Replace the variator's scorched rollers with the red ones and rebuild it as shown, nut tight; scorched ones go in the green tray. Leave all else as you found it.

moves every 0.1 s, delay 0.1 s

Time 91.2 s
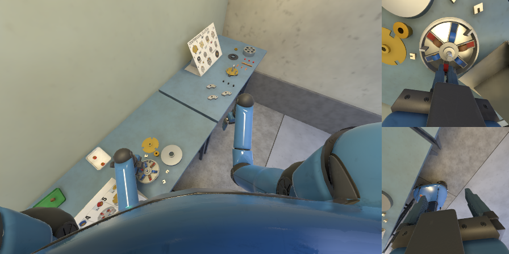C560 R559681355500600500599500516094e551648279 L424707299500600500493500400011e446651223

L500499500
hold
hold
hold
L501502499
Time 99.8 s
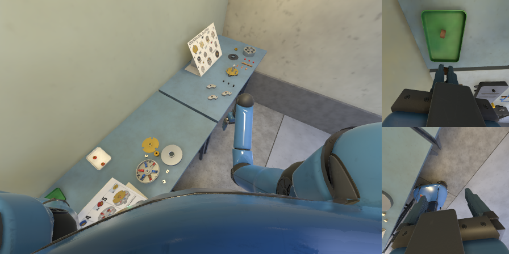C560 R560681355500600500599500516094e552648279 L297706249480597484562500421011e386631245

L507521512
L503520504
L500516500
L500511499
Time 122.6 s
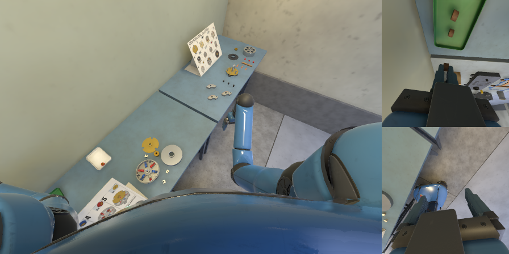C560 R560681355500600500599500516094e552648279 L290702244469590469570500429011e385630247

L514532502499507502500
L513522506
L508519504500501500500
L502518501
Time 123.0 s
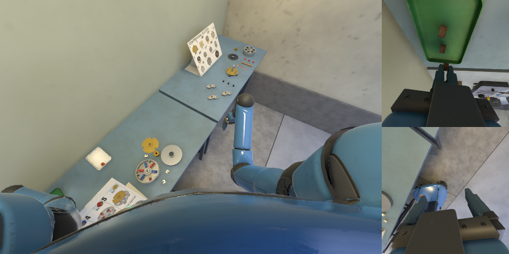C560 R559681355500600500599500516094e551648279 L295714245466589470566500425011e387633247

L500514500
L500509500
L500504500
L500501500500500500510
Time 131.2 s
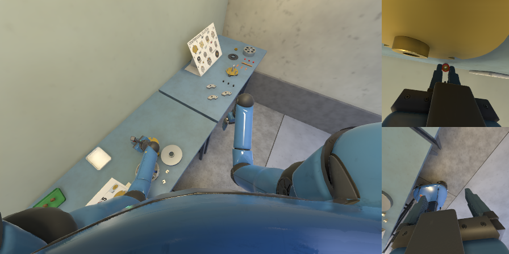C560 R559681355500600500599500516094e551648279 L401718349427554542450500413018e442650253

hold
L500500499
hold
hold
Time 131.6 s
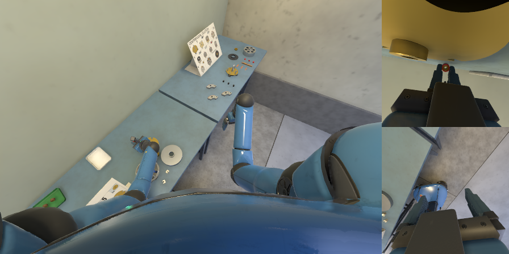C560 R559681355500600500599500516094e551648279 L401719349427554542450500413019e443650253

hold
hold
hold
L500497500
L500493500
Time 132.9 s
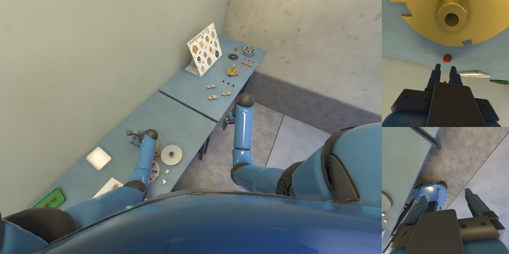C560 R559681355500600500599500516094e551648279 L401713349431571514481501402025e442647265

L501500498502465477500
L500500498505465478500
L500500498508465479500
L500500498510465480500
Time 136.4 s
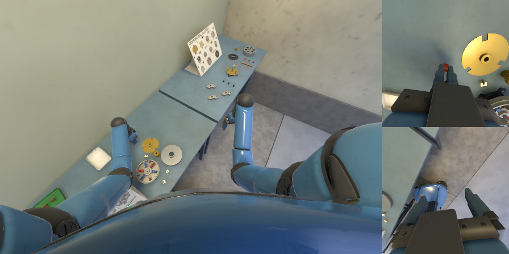C560 R559681354500600500599500516094e552648279 L405715346500600500589500454011e432644269

L545477475500482500500
L546476469500480499500
L542477463499479499500
L537478458499478499500
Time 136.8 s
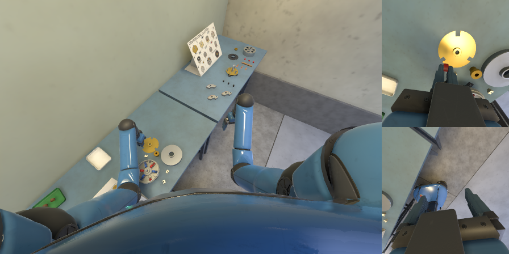C560 R559681355500600500599500516094e551648279 L423704334500600501598501480011e439650253

L531479454499477499500
L525482448499477499500
L519485444499477499500
L511491442500478500500
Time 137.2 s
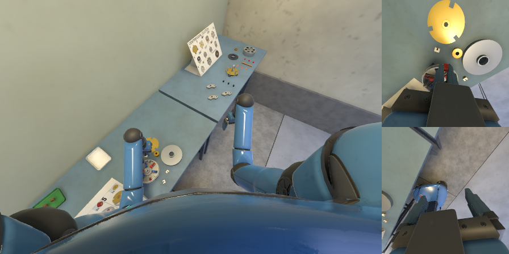C560 R559681354500600500599500516094e551648279 L435696316500600500600500509011e442652237

L505499443500479500500
L501513454499483499500
L499525467499489499500
L499526483499495500500
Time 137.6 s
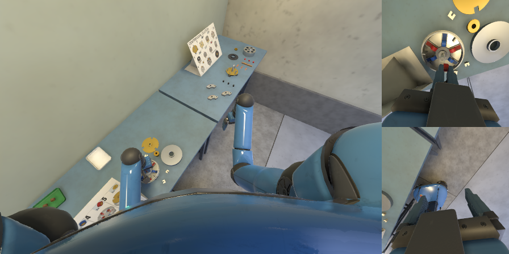C560 R559681355500600500599500516094e551648280 L438696293500600500592500539011e444649214

L500520496
L500513501
L500509501
L500505499
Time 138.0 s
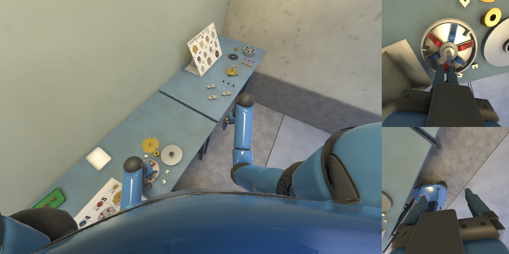C560 R559681355500600500599500516094e551648279 L438706289500600499590500543011e445648209

L500503499501500500500
hold
hold
hold
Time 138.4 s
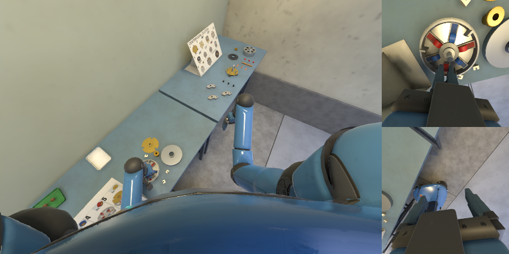C560 R559681355500600500599500516094e551648279 L438708289500600500590500543011e445648209

hold
hold
L500500500
L500502500
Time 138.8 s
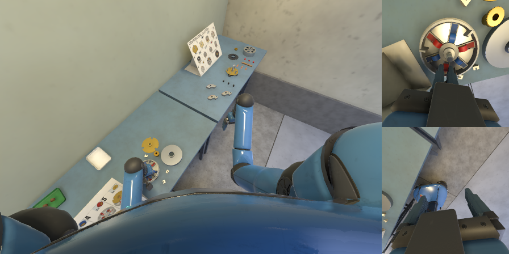C560 R559681354500600500599500516094e551648279 L438707289500600500590500543011e445648209

L501503500
L502502501
L502501501
L502501501
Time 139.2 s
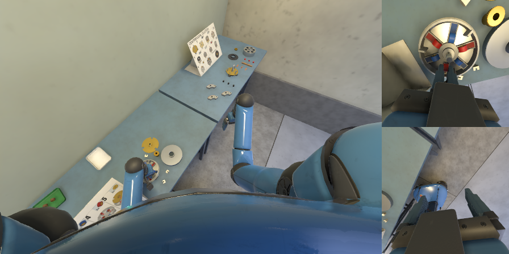C560 R559681355500600500599500516094e551648279 L438708289500600500590500543011e444648209

L501502501
L500502500
L499503500
L499504499
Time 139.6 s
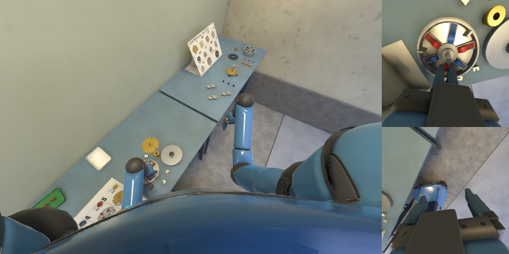C560 R559681355500600500599500516094e551648279 L438709289500600500590500543011e444648209

L500504499
hold
L500500500
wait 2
L500500500500500500510
hold
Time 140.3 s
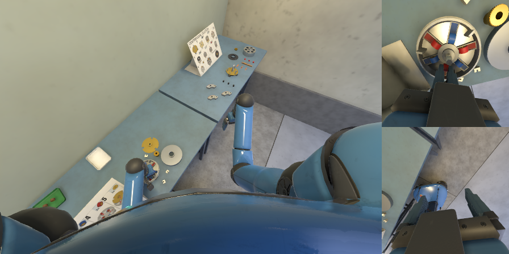C560 R559681355500600500599500516094e551648279 L438710289500600500590500543011e444648209

hold
hold
hold
hold
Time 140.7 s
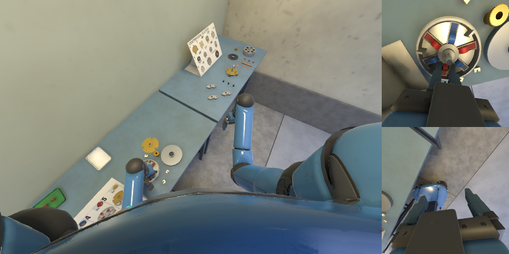C560 R559681355500600500599500516094e551648279 L438711289500600500590500543021e444648209

hold
hold
L500496500
L500492500
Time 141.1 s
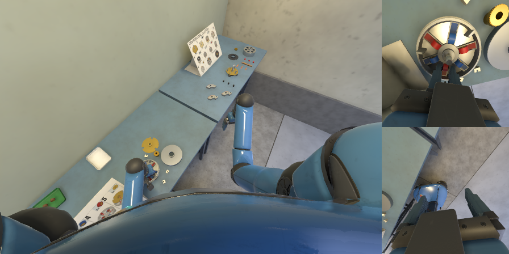C560 R559681355500600500599500516094e551648279 L438711289500600500590500543021e444648209

L500487500
L500481501500500500518
L498475509500499500500
L496472520
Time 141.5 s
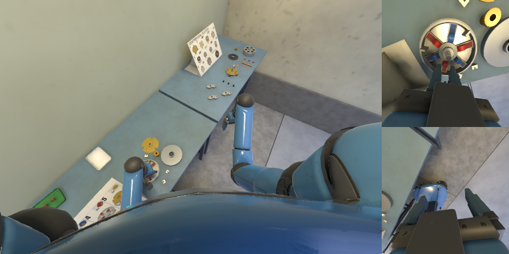C560 R559681355500600500599500516094e551648279 L438703290500600500590500543021e444648211

L494479534499498500500
L491491547499496500500
L490503554500496500500
L490512555500496500500
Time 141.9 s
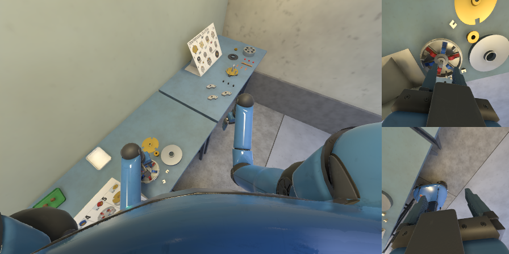C560 R559681355500600500599500516094e551648279 L435696303500600500589500546039e443651225

L490518553500497500500
L491522552501497500500
L491525550501496500500
L492527546501496501500
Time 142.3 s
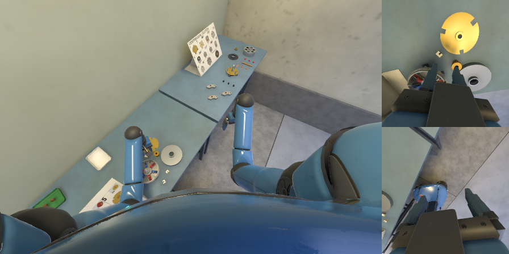C560 R559681354500600500599500516094e551648279 L431704327501600499586500551039e441651248

L493525537
L495520525501499500500
L498511512
hold
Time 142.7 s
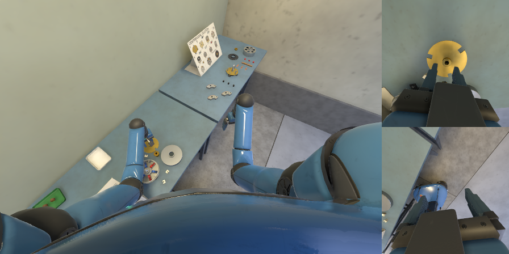C560 R559681354500600500599500516094e551648279 L428714343500600500584500554039e438647265

hold
hold
hold
hold
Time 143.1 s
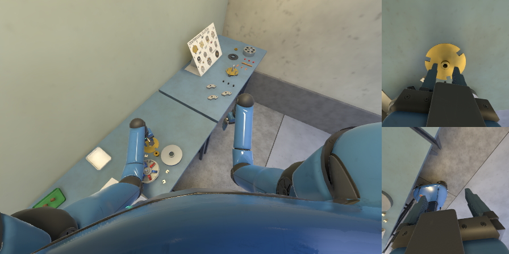C560 R559681355500600500599500516094e551648279 L428715345500600500584500554039e438646266

hold
hold
L500507500
L500513500
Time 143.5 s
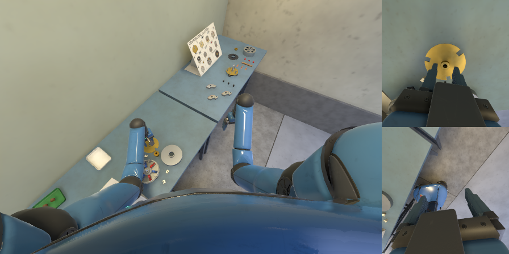C560 R559681354500600500599500516094e551648279 L428716344500600500584500554039e438646266

L500513500500499500500
L499510500
L499506500500500500500
L500503500
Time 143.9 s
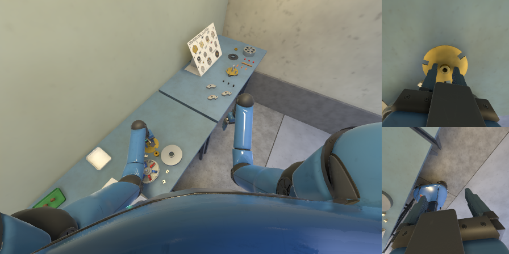C560 R559681355500600500599500516094e551648279 L428721345500600500584500555039e438646267

hold
hold
L500500499500500500474
hold
hold
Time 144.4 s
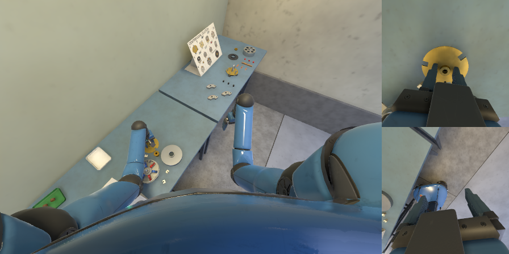C560 R559681355500600500599500516094e551648279 L428722345500600500584500555039e438646267

L500500500
hold
hold
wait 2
L500496500
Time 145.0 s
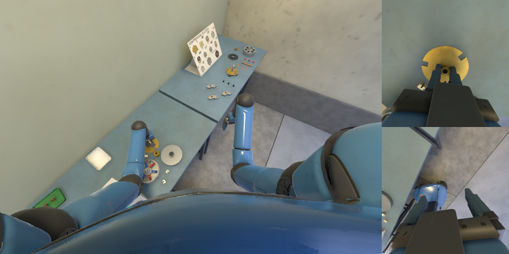C560 R559681355500600500599500516094e551648279 L428722345500600500584500555023e438646267

L500489498
L501473491
L503459481
L504454468
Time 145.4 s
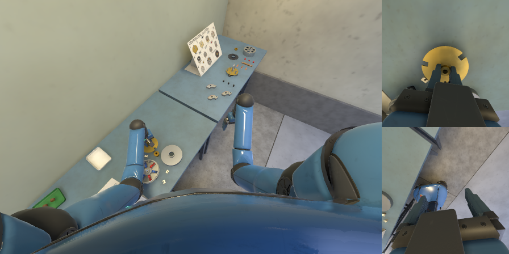C560 R559681354500600500599500516094e552648279 L429713342500600500584500555023e439647264

L505458456
L506467447
L507477442
L508489440
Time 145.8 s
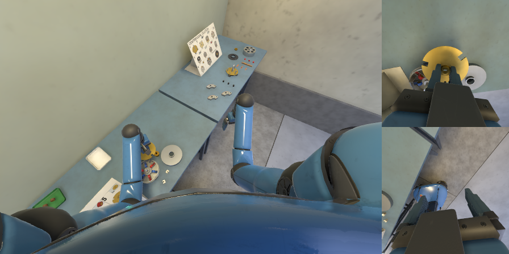C560 R559681355500600500599500516094e551648279 L431696319500600501584499555023e442652241

L507499443
L506506455
L504510470
L502508485
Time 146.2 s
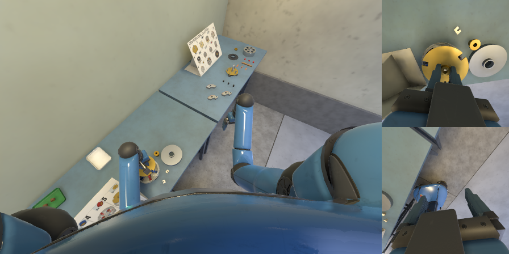C560 R559681355500600500599500516094e551648279 L433697301500600500584500555023e444651224

L500505495
L500502500
hold
hold
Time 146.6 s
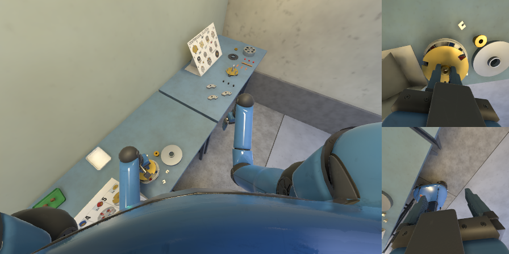C560 R559681354500600500599500516094e552648279 L434699298500600500584500555023e445650219

hold
hold
hold
L500501500
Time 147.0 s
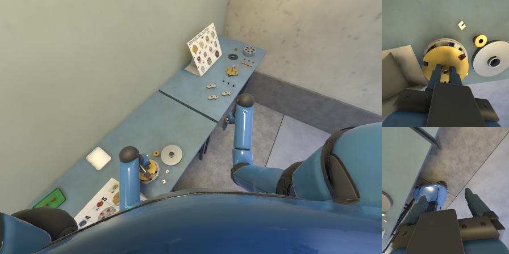C560 R559681355500600500599500516094e551648279 L434699298500600500584500555023e444650220

L500503500
L500504500
L500504500
L500505500499500500500
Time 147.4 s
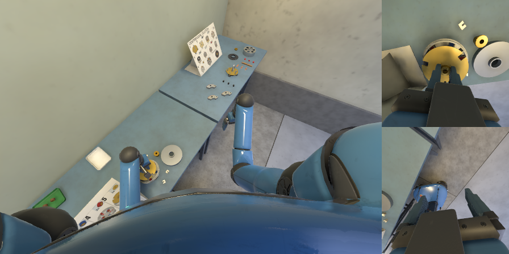C560 R559681354500600500599500516094e551648279 L434700298500600500584500555023e445650219

L500505500499500499500
L500505500499500499500
L500505500499500499500
L499505500
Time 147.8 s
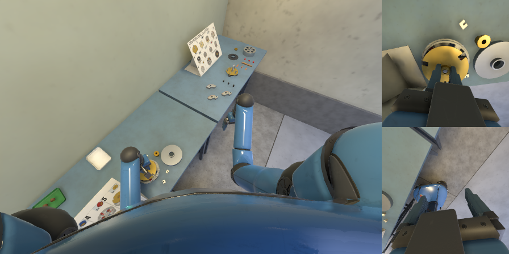C560 R559681355500600500599500516094e551648279 L434703298501600498584500555023e445650220

L499505500
L500504500
L500504500
L500505500
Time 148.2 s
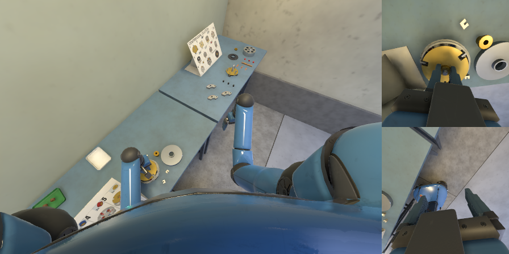C560 R559681355500600500599500516094e551648279 L434705298502600498584500555023e444650220

L500505500
L500504500502500501500
L500503499502500502500
hold
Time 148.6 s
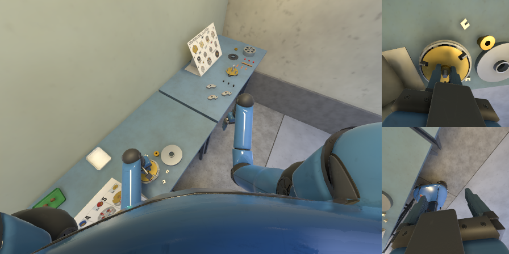C560 R559681355500600500599500516094e551648279 L434707298501600500584500555023e445650219

hold
hold
L500500500500500500516
hold
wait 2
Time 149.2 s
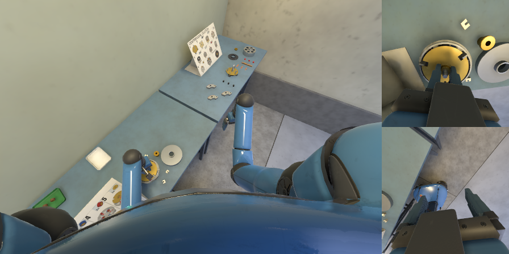C560 R559681355500600500599500516094e551648279 L434708298500600500584500555023e445650219

hold
hold
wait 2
L500498500
L500496500
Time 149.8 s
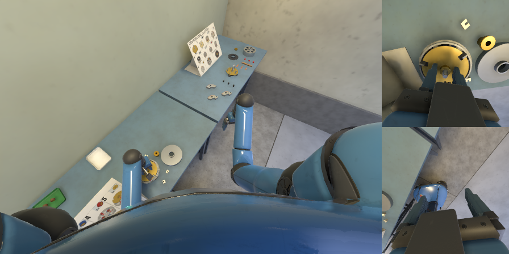C560 R559681355500600500599500516094e551648279 L434708298500600500584500555039e445650219

L500493500
L500489501500501500490
L497479508500506500500
L494472518500513500500
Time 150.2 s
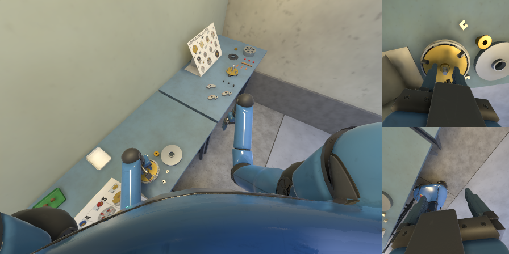C560 R559681355500600500599500516094e551648279 L434703298500600500585500553039e444650219

L490483530500521500500
L487501539500528500500
L486513542500530500500
L487521539500528500500
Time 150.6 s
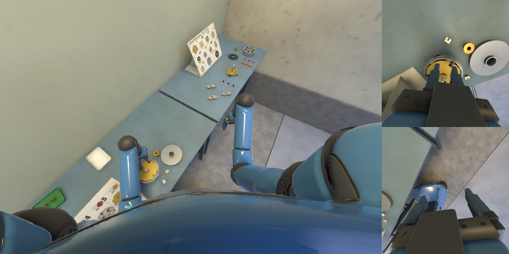C560 R559681355500600500599500516094e551648279 L429699313500600500598500521029e443652232

L491535529500521500500
L494543518500513500500
L497529507501507500500
L500510501
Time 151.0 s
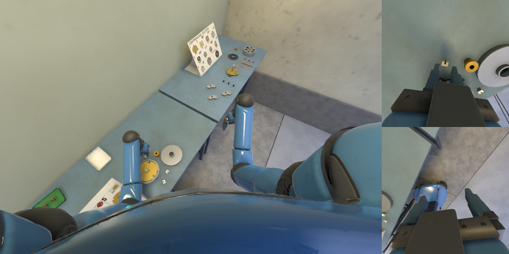C560 R559681354500600500599500516094e552648279 L425714324501600499600499493029e440651245

hold
hold
hold
hold
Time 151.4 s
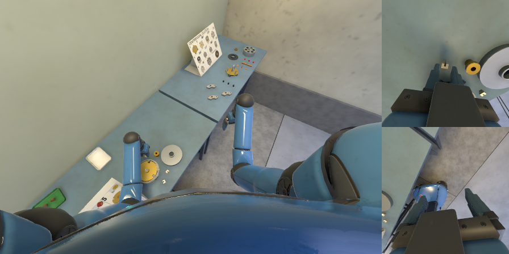C560 R559681355500600500599500516094e551648279 L425715324501600500600500492029e440651246

hold
L499506500500499500500
L499512500
L500511500
L500508500
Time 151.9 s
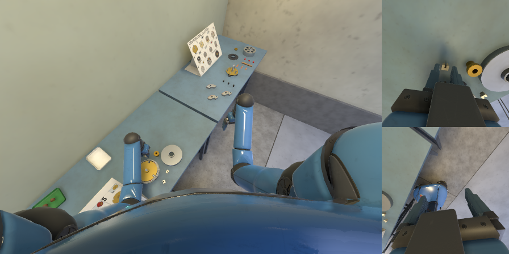C560 R559681355500600500599500516094e551648279 L425718324501600500600499493029e440651246

L500506500
L500503500
hold
hold
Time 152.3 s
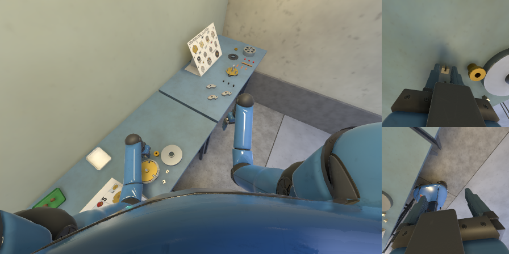C560 R559681355500600500599500516094e551648279 L425720324501600500600500493029e440651246

L500500499500500500478
hold
hold
hold
hold
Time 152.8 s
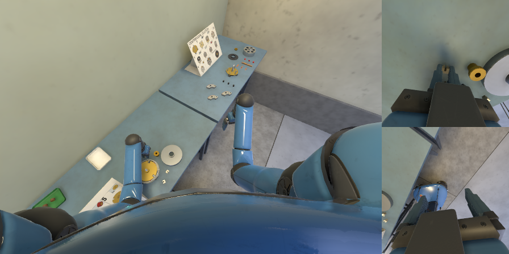C560 R559681355500600500599500516094e551648279 L425721324500600500600500493017e440651246

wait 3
L500495500
L501489499
L503476496
L506463491
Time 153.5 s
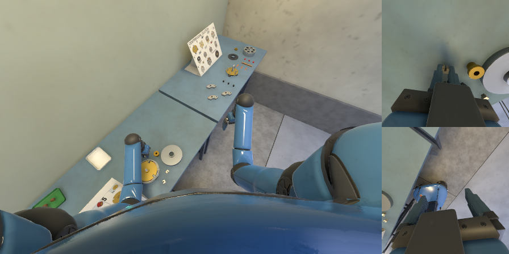C560 R559681355500600500599500516094e551648279 L425718324500600500600500493017e440651246

L509457486
L512458483
L515476479
L515495478
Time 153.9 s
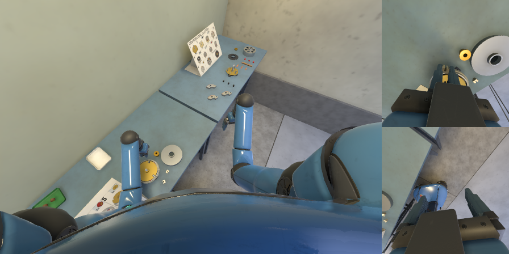C560 R559681355500600500599500516094e551648279 L429701318500600501600500493017e442652240

L512506482
L509510488
L505509493
L502505498500501500500
